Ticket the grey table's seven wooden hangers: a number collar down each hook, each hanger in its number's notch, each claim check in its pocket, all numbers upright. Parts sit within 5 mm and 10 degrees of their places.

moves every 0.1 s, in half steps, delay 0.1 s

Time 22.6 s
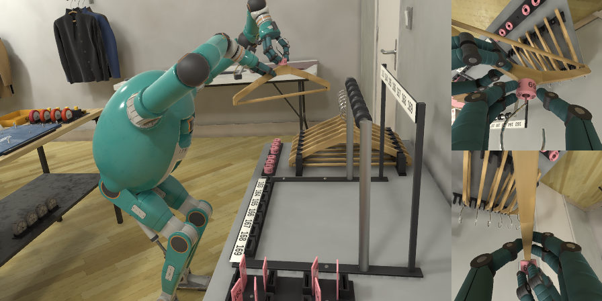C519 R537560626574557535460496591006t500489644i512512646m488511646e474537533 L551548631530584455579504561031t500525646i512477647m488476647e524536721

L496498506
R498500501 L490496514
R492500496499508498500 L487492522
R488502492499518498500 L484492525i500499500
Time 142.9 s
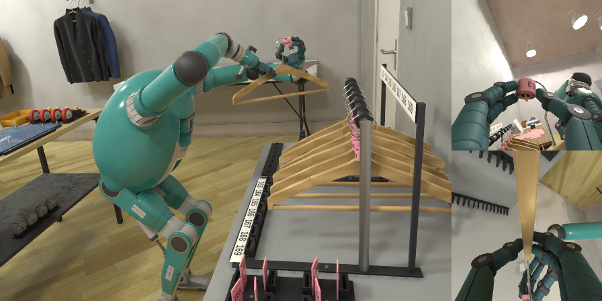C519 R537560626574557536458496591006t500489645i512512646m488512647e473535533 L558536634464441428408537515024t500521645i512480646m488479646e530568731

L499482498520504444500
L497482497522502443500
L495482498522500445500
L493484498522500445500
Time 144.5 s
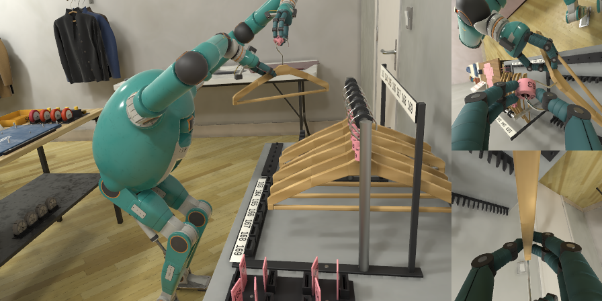C519 R537560626574557536458496591006t500489645i512512646m488512647e473536533 L549530630481576438542564565024t500521645i512480646m488479646e519524715

L485504495518508444500e496498508
L485506495518508444500e498498505
L487510494520508444500t500485495m500514495e497498503
L490510495520508444500e498500501
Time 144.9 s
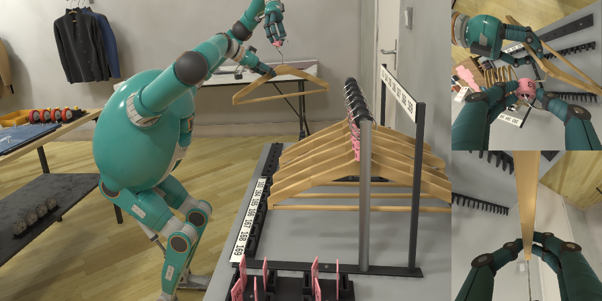C519 R537560626573557536458496591006t500489645i512512646m488512647e473536533 L547531629508585448564536568024t500521645i512480646m488479646e518523717

L490510497520510444500e498498501
L490512497522510445500e502502499
L493514498522508445500e499498498
L495516498523508447500e497496499
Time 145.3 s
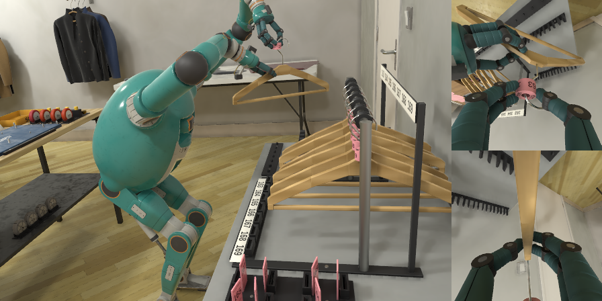C519 R537560626574557536458496591006t500489645i512512646m488512647e473536533 L546534629545580461575489565024t500521645i512480646m488480646e518523717

L497516499524508449500t500485495i500511497m500512496e504502492
L503518501520510461500e509510495
L508522504516512475500
L513524506510508488500t500486495
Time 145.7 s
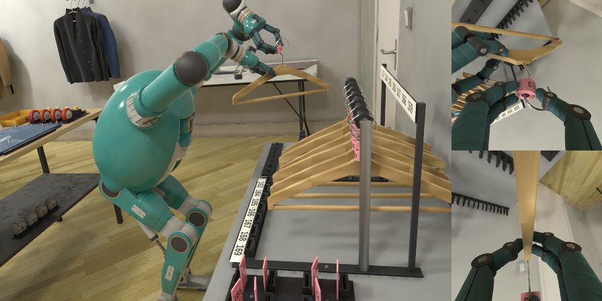C519 R537560626573557536458496591006t500489645i512512646m488512647e473536533 L546538629565569468572457555024t500521645i512480646m488480646e519525716

Rt500524487i500479490m500477488 L517524506502502499500
L518520508492498518500m500511496
L515514507483496536500t500487495
L513512506479494546500
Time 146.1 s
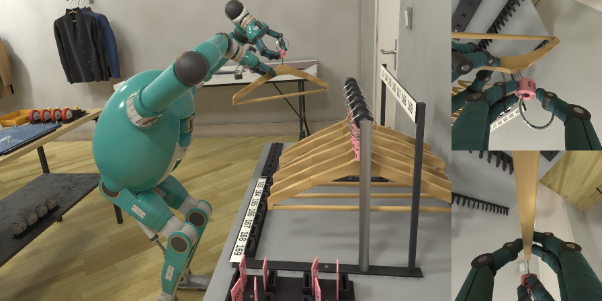C519 R537560626574557536458496591006t500489645i512512646m488512646e473536533 L549542630560572466575464556024t500521645i512480646m488480646e521529719

L510512505478494551500
L508512504481496547500
L505516502485498540500
L503518501491498522500
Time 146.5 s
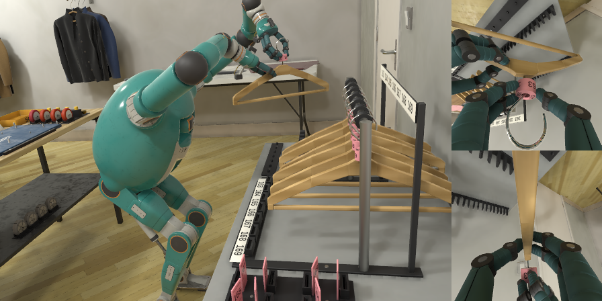C519 R537560626574557536458496591006t500489645i512512646m488512646e473536533 L551546631531584455579504562024t500521645i512480646m488480646e523534721

L499516503496500508500
hold
L500502500
hold
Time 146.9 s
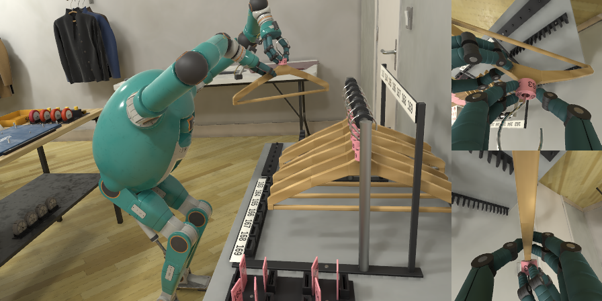C519 R537560626574557536458496591006t500489645i512512646m488512646e473536533 L551548631528584454579508561024t500521645i512480646m488480646e524535722

hold
L498502501t500490497i500508498m500508498
Lt500496499i500503499m500503499
Lt500501500i500499500m500499500
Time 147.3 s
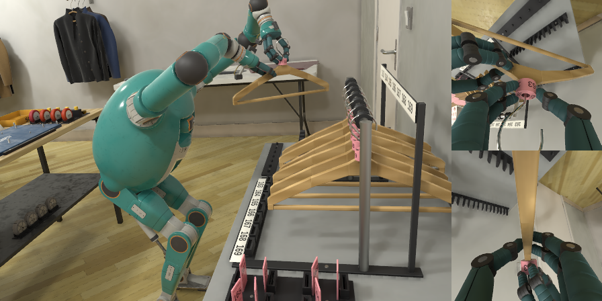C519 R537560626574557536458496591006t500489645i512512646m488512646e473536533 L551548631528584454579508561025t500522645i512480647m488479646e524536722

Lt500502500i500498500m500498500
Lt500503500i500497500m500497500
L498500501t500504500i500496500m500496500
L495498508t500506500i500494500m500494500
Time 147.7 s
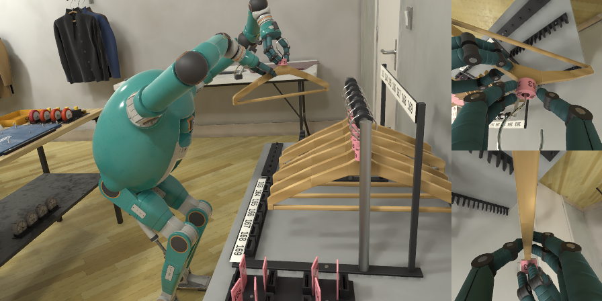C519 R537560626573557536458496591006t500489645i512512646m488512646e473536533 L550548632528584454579508561033t500526645i512476647m488475646e524536722

L489494517
R494500496500508500500 L482490526i500496500
R488502492499516498500 L478490532
R483504489499524498500 L476490539
